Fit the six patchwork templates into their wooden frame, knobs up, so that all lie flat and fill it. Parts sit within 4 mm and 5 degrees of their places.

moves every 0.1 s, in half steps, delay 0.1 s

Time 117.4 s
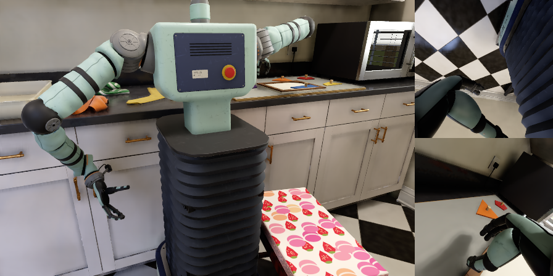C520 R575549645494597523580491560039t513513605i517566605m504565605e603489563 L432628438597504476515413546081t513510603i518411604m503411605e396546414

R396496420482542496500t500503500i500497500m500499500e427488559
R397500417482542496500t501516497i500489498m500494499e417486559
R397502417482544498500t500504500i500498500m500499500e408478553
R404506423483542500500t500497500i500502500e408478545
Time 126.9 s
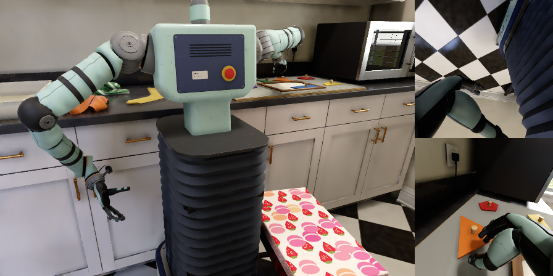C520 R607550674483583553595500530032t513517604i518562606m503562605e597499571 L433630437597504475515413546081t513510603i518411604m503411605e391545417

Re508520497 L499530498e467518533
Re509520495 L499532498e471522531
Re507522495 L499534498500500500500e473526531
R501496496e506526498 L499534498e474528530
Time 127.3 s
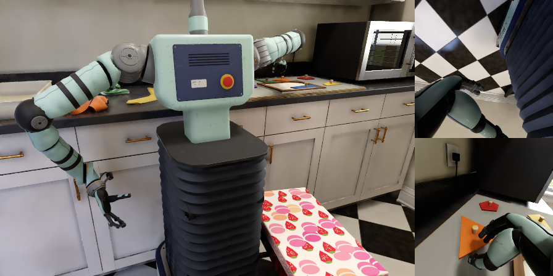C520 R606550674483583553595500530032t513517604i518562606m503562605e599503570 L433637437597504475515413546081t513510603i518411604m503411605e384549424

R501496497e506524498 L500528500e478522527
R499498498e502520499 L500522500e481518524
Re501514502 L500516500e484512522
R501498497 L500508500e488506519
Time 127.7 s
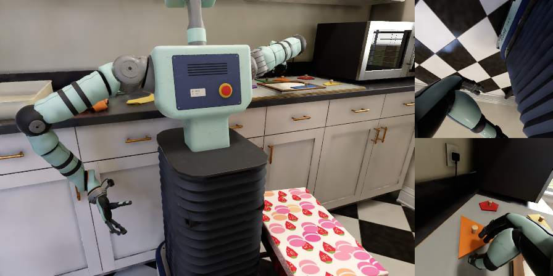C520 R606550674483583553595500530032t513517604i518562606m503562605e600508569 L432644437597504475515413546081t513510603i518411604m503411605e379554430

Le493500511
hold
R499498498
hold
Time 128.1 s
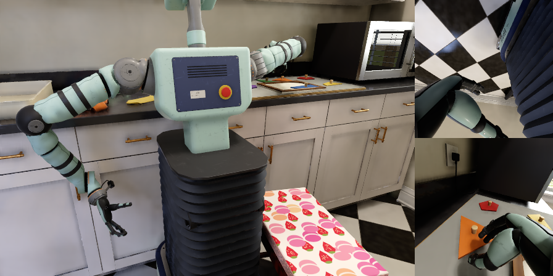C520 R607550674483583553595500530032t513517604i518562606m503562605e600509569 L432645438597504475515413546081t513510603i518411604m503411605e377555433

hold
R499496498 L499500498
Re500506500 L501506497e493506511
R501494496e500512500 L501514497e489514517
R499494498e502520499 L499520498e487520517
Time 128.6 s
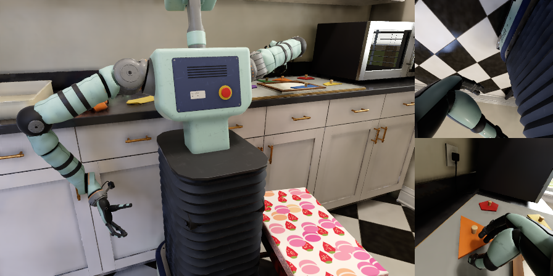C520 R607550674483583553595500530032t513517604i518562606m503562605e600509569 L433647437597504475515413546081t513510603i518411604m503411605e376555434

Re503526501 L499526498e488526519
Re503530501 L499532498e488532519
Re503534501 L499534498e488536519
Re501538502 L499534498e488536519
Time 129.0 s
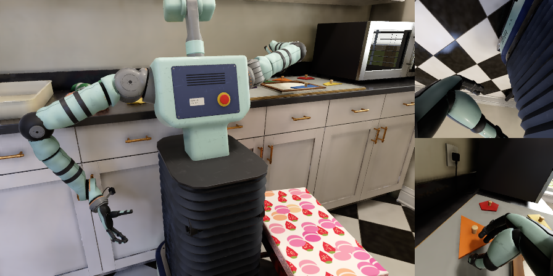C520 R606550674483583553595500530032t513517604i518562606m503562605e601515569 L433654437597504475515413546081t513510603i518411604m503411605e374561438

Re499538504 L499536498500500500500e489538518
Re499540504 L500534500e489538518
R501496497e498536507 L500530500e489532517
Re496532508 L500526500e491528516
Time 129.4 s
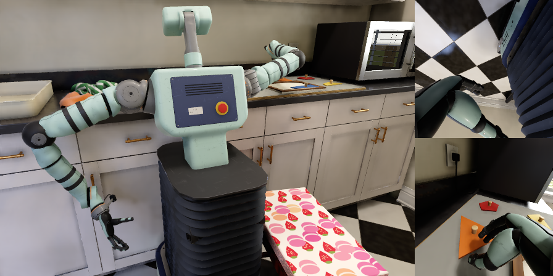C520 R606550674483583553595500530032t513517604i518562606m503562605e601523570 L433662437597504475515413546081t513510603i518411604m503411605e371569442

R499498498e498526507 L500520500e492522513
R499500498e498516507 L500512500e495514510
Re498508505 L500506500e496506506
Le499504503
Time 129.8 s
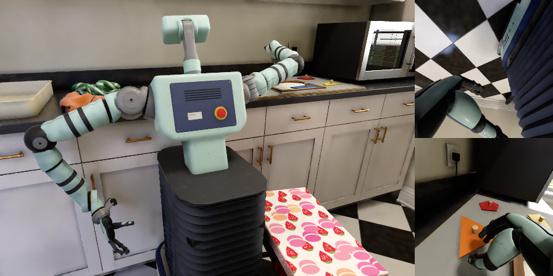C520 R606550674483583553595500530032t513517604i518562606m503562605e601529570 L432666438597504475515413546081t513510603i518411604m503411605e370574445

hold
hold
hold
R506498504500502500500
R515500514500504500500
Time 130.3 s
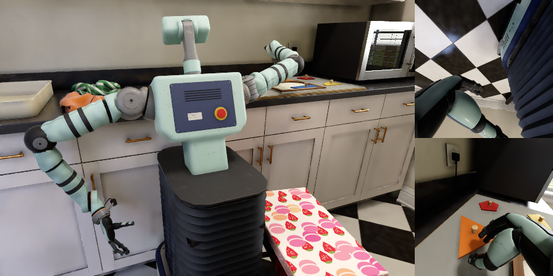C520 R606550674483583553595500530032t513517604i518562606m503562605e601529570 L432666438597504475515413546081t513510603i518411604m503411605e369574445

R526504527502506499500
R538506537502508499500
R545508544501508497500
R542510542501508497500
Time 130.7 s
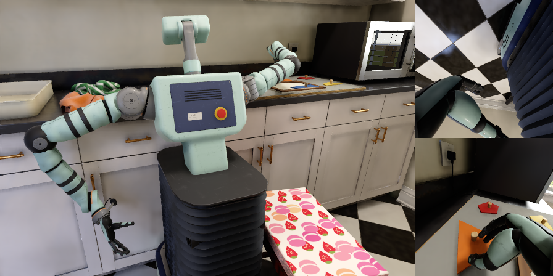C520 R612551680485583554597501526032t513517604i518562606m503562605e597530576 L432666438597504475515413546081t513510603i518411604m503411605e369575445

R530510532502508499500
R519506517
R510502505
R504498499499502498500
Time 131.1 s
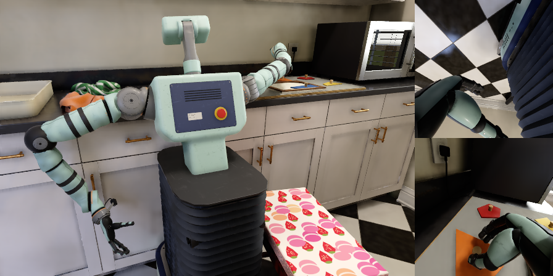C520 R619554687488583555598500522032t513517604i518562606m503562605e589533586 L432666438597504475515413546081t513510603i518411604m503411605e369575445

hold
hold
R499516498t500503500i500496500m500498500
R499532498t500506500i500494500m500495500
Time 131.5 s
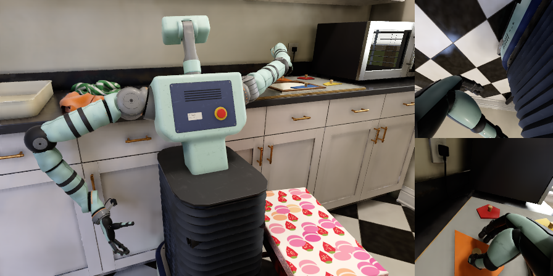C520 R620554688489583554598500521032t513517604i518562606m503562605e588533586 L432666438597504475515413546081t513510603i518411604m503411605e369575445

R499528498i500494500
R499518496t500505500i500494500m500495500
Rt500504500i500494500m500495500 L499498498
Rt500504500i500494499m500496500
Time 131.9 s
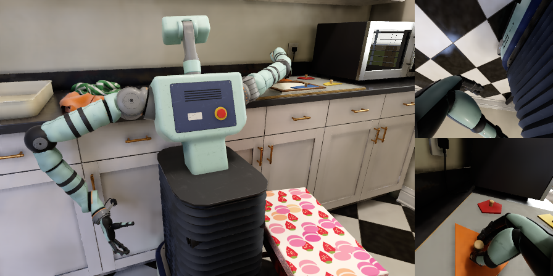C520 R620560688489583555598500521020t513522604i518555606m503556605e590535585 L432666438597504475515413546081t513510603i518411604m503411605e369575445

Rt500504500i500493499m500496500
Rt500499500i500499499m500496500
R499498498t500499500m500496501
Rm500496501
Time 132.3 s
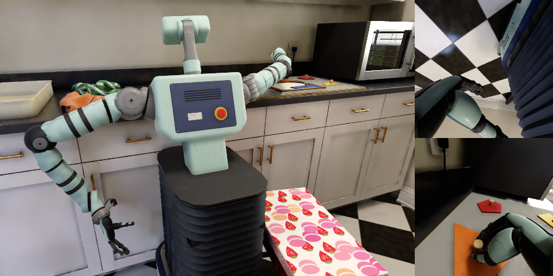C520 R620560688489583555598500521014t513524605i518551606m503552605e590535585 L432666438597504475515413546081t513510603i518411604m503411605e369574445

R499494498m500495500
R499488498i500500501m500494500
R499476498i500501500m500494499
R499466496t500504499i500499499m500500499
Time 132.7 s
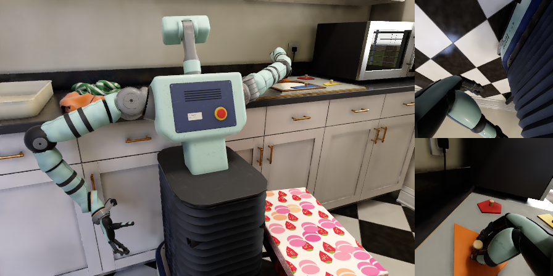C520 R620559688489583554598500521013t513523605i518552605m503546606e590535585 L432666438597504475515413546081t513510603i518411604m503411605e369574445

R490462491t501510498i500495499m500499499
R484464484t501512497i500494498m500499499
R489472487t500503501i500498501m500497501
R495480493t499501501i500498501m500498501
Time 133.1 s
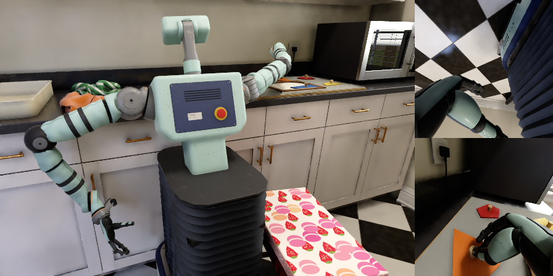C520 R618552686489583555598500521002t513531603i518548604m503544604e590532584 L432666438597504475515413546081t513510603i518411604m503411605e369574445

R497488497t499500501i500498501
Rt500504500i500495500
Rt500504500i500495500
Rt500504500
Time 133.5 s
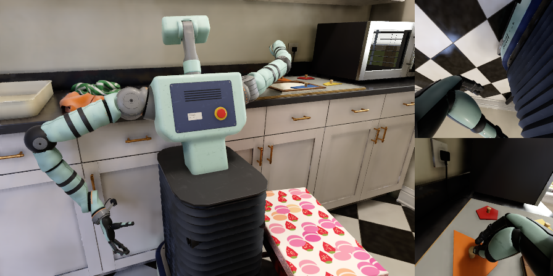C520 R617550686489583554598500521000t513533604i518546606m503542605e590532584 L432666438597504475515413546081t513510603i518411604m503411605e369574445

Rt500500499i500499499
R500498500t500496500i500504500m500504500
R501500502t500490500i500511500m500512500
R504502505t500486501i500515500m500514500
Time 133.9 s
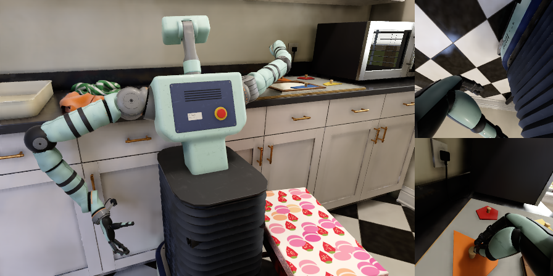C520 R618550686489583555598500521000t513533604i518544605m503543605e590532584 L432666438597504475515413546081t513510603i518411604m503411605e369574445

R505502507t500488500m500513500
R505502509502500499500m500508500
R505502509
R505500507
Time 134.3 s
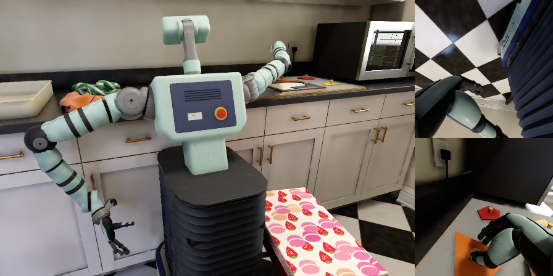C520 R618551688488583555598500521025t513520605i518558605m503558605e587532587 L432666438597504475515413546081t513510603i518411604m503411605e369574445

R501500504
R500502500
R499506498
R499516496
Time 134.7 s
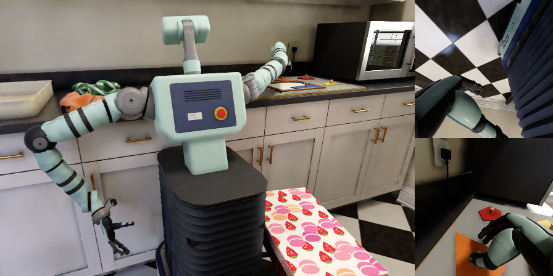C520 R619552690489583555598500521028t513519604i518559606m503560605e585533589 L432666438597504475515413546081t513510603i518411604m503411605e369574445

R499526496
R501528497
R501522497
R499512496
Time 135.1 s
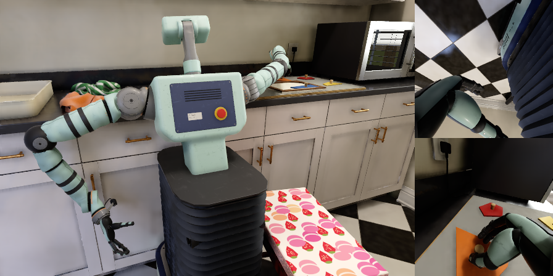C520 R619558690489583555598499521028t513519604i518559606m503560605e587535588 L432666438597504475515413546081t513510603i518411604m503411605e369574445

R499506496
hold
hold
hold
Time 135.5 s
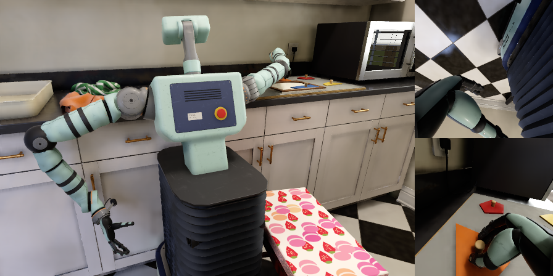C520 R619560690489583555598499521028t513519604i518559606m504560605e588536587 L432666437597504475515413546081t513510603i518411604m503411605e369574445

Rt500505500i500494500m500495500
R499496498499498503500
Rt500505500i500494500m500495500
R499496498500500500500t500504500i500494500m500495500
Rt500504500i500494500m500495500
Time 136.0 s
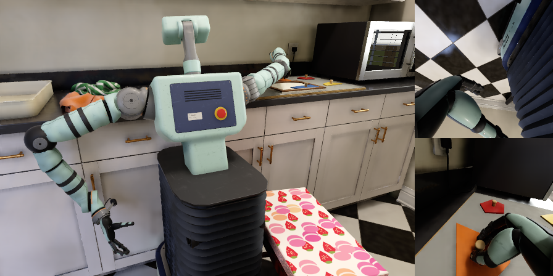C520 R619560690488583555598500522018t513523604i518553606m504555605e588536588 L432666438597504475515413546081t513510603i518411604m503411605e369574445

Rt500504500i500494500m500495500
Rt500499500i500499499m500495500
Rm500495500
Rt500504499i499495499m500500499
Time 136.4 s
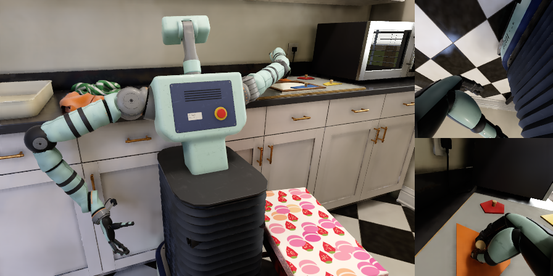C520 R619560690488583555598500521012t513525605i518550606m504550605e588536588 L432666438597504475515413546081t513510603i518411604m503411605e369574445

Rt501510498i499493499m500500499
Rt501511497i499493498
Rt501508498i500494498
hold
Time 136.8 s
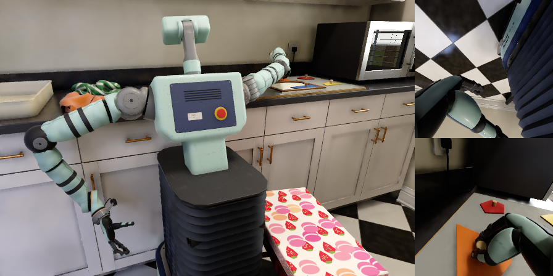C520 R619560690488583555598500521010t512526604i518548606m504549605e588536588 L432666438597504475515413546081t513510603i518411604m503411605e369574445

hold
R501488496
R501476496
R496464495m500498499
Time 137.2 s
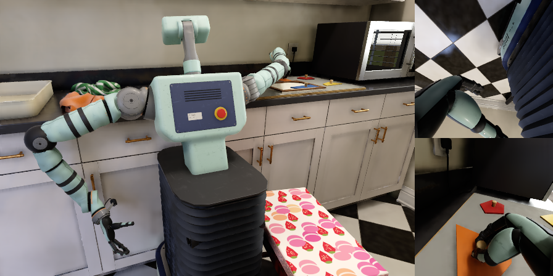C520 R619559690488583555598500521008t513527604i518547606m504549605e588536588 L432666438597504475515413546081t513510603i518411604m503411605e369574445

R487458492500498500500t500504499i499497499
R469458483500494500500t500501500i500499500m500499500
R448464473500488500500t500502500i500499500
R448478472500488500500t500500501i500499501m500497501
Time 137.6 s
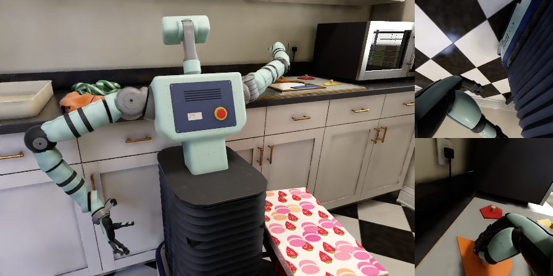C520 R615551688487583554597500524000t513532603i517542604m504548604e588532586 L432666438597504475515413546081t513510603i518411604m503411605e369574445

R471492483501492502500t500501501i500499501
Rt500502501m500496500
Rt500503501m500496500
R499498498500500500500t500504500
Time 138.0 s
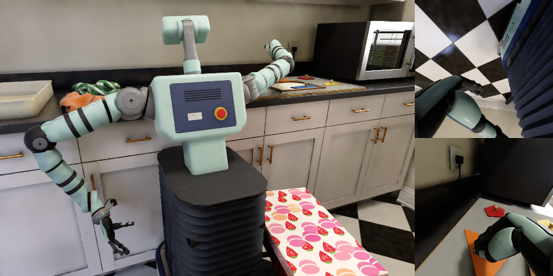C520 R608549685484583554596500529000t513532604i518543606m504545605e593531581 L432666438597504475515413546081t513510603i518411604m503411605e369574445

Rt500504499i500497499m500499500
Rt500508497i499494498m500498499
Rt500504499i500496499m500499500
Rt501504499m500499500
R502498499499498498500t501503499i500498499m500501500
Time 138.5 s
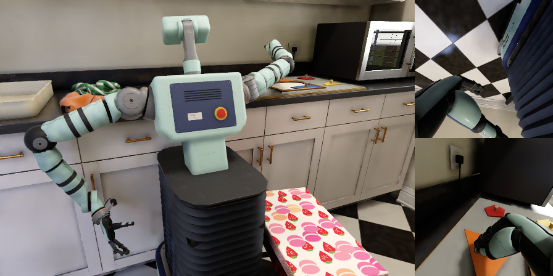C520 R608549685484583554596500529000t512535604i518542605m504542605e593531581 L432666438597504475515413546081t513510603i518411604m503411605e369574445

R510500499494496496500t501496500i500506501m500507501
R520506497488490489500t500487500i501515501m500515500
R534512499479484482500t500484500i500516500m500516500
R539514501472478474500i500517500m500513500
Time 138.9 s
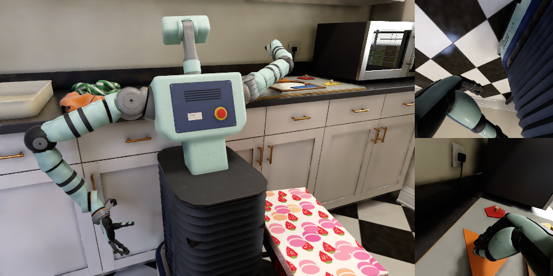C520 R611550685485586549594498533004t513530605i518546607m504549606e592531582 L432666438597504475515413546081t513510603i518411604m503411605e369574445

R528510503467472465500i499510499
R516504503467470459500
R504498501472472461500
R499496498480478467500
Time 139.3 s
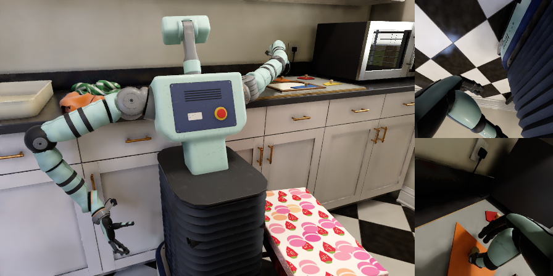C520 R618554685500597525583486553031t512518605i518561605m503561606e583532590 L432666438597504475515413546081t513510603i518411604m503411605e369574445

R497496499488484477500
R499498498494492487500
hold
hold
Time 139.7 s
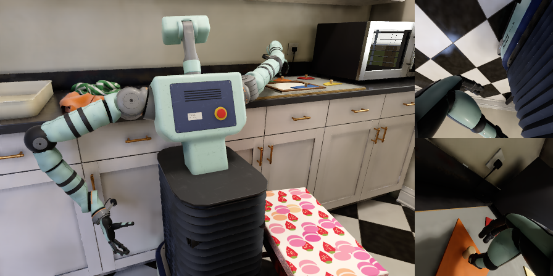C520 R618554685516598515573479565031t512517605i517561605m503561606e581532591 L432666438597504475515413546081t513510603i518411604m503411605e369574445

R499496496500500500500
hold
R499502496t500506500i500496500m500495500
R499520496t500507500i500495500m500494500
R501530496t500507500i500495500m500494500
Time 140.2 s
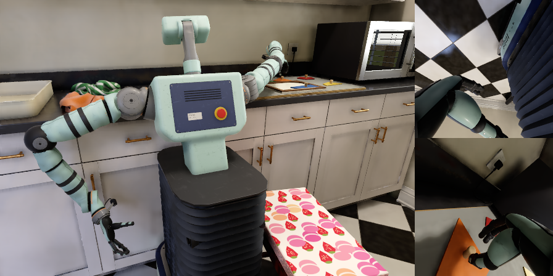C520 R618554685516598514572478565029t512518605i517561605m503560606e582532591 L432666438597504475515413546081t513510603i518411604m503411605e369574445

R501524497t500505500i500495500m500494500
R499512498t500505500i500495500m500494500
R499504496t500505500i500495500m500494500
Rt500506500i500495500m500494500
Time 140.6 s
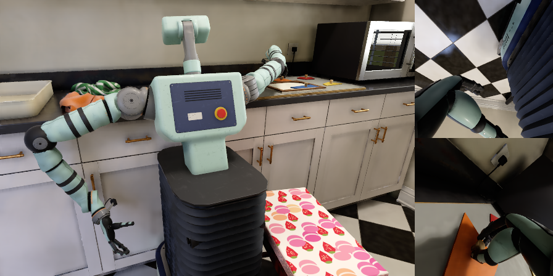C520 R618560685516598514572478565015t512526605i517554605m503552606e584534590 L432666438597504475515413546081t513510603i518411604m503411605e369574445

Rt500501500i500499500m500494500
Rt500500499m500493499
Rt500505499i500496499m500498499
R499492498t501510497i500493498m500498498
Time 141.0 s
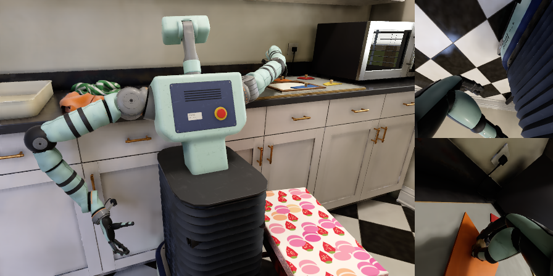C520 R618560685516598514572478565010t513527605i518553606m503547607e584534590 L432666438597504475515413546081t513510603i518411604m503411605e369574445

R499480498t501509498i500495499
R499466496
R493452492500498500500
R481446488500494500500t500506498
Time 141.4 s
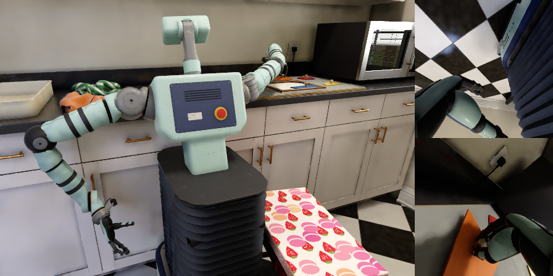C520 R618557685516598514573479565007t513529605i518551606m503547606e583533590 L432666438597504475515413546081t513510603i518411604m503411605e369574445

R462450482500488500500
R441462472499482503500
R419476461497476503500t500507498i499494498
R401488454495472504500
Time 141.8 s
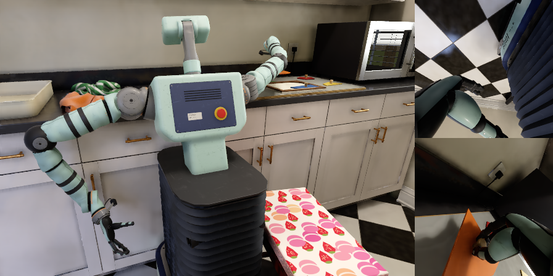C520 R609547681514598515567479572007t513530604i518551606m503547605e587528585 L432666438597504475515413546081t513510603i518411604m503411605e369574445

R392494451493468505500t500508498
R392498451493468505500
R390498451493468505500
R389496450493468505500
